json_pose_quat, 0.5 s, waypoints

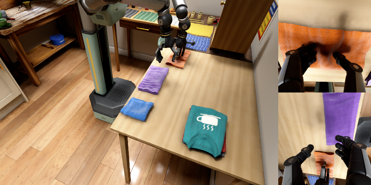R 552 -225 931, 16 0 -99, -99 0 -16, 60, tips 0 -40 145, 23 37 147, 0 38 146, -23 38 147. L 586 16 823, 0 0 -100, -4 -100 0, 45, tips 0 32 145, 23 -30 146, 0 -30 146, -23 -31 146. Base. Camera 731 -1112 1508, -27 66 -70, 92 38 1
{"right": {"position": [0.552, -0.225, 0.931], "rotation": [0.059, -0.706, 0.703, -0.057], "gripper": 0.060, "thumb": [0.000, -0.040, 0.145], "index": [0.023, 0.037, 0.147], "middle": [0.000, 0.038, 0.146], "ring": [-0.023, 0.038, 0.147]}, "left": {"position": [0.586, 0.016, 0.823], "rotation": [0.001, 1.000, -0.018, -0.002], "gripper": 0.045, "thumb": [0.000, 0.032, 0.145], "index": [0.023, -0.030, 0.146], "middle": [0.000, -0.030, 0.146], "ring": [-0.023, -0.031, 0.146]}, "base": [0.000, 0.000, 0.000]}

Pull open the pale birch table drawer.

{"right": {"position": [0.552, -0.226, 0.930], "index": [0.023, 0.038, 0.147], "middle": [0.000, 0.038, 0.147]}, "left": {"position": [0.586, 0.015, 0.819], "rotation": [0.004, 1.000, -0.019, -0.004], "gripper": 0.020, "thumb": [0.000, 0.024, 0.145], "index": [0.023, -0.023, 0.146], "middle": [0.000, -0.024, 0.146], "ring": [-0.023, -0.024, 0.146]}, "base": [0.000, -0.001, 0.000]}
